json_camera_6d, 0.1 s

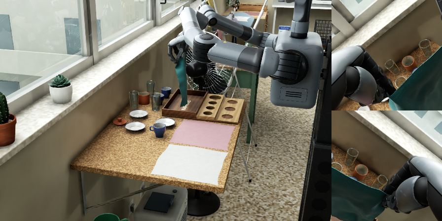R 97 -304 2062, -2 95 32, -97 -9 22, 0, tips 13 46 123, 24 49 125, 6 55 125, -13 48 121. L 58 -246 1919, 2 89 45, 94 14 -32, 0, tips 7 -47 121, 23 -39 120, 6 -57 128, -13 -47 121. Base. Camera 794, 0 -92 -39
{"right": {"position": [0.097, -0.304, 2.062], "rotation": [-0.240, 0.306, -0.921, -0.971, -0.093, 0.222], "gripper": 0.000, "thumb": [0.013, 0.046, 0.123], "index": [0.024, 0.049, 0.125], "middle": [0.006, 0.055, 0.125], "ring": [-0.013, 0.048, 0.121]}, "left": {"position": [0.058, -0.246, 1.919], "rotation": [0.349, -0.431, 0.832, 0.937, 0.142, -0.320], "gripper": 0.000, "thumb": [0.007, -0.047, 0.121], "index": [0.023, -0.039, 0.120], "middle": [0.006, -0.057, 0.128], "ring": [-0.013, -0.047, 0.121]}, "base": [0.000, 0.000, 0.000]}

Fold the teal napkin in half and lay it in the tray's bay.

{"right": {"position": [0.108, -0.296, 2.060], "rotation": [-0.240, 0.302, -0.923, -0.971, -0.093, 0.222], "gripper": 0.000, "thumb": [0.022, 0.078, 0.106], "index": [0.022, 0.030, 0.115], "middle": [0.006, 0.041, 0.119], "ring": [-0.013, 0.048, 0.121]}, "left": {"position": [0.069, -0.239, 1.917], "rotation": [0.341, -0.425, 0.839, 0.940, 0.136, -0.313], "gripper": 0.000, "thumb": [0.021, -0.075, 0.106], "index": [0.022, -0.029, 0.115], "middle": [0.006, -0.039, 0.119], "ring": [-0.012, -0.048, 0.121]}, "base": [0.000, 0.000, 0.000]}
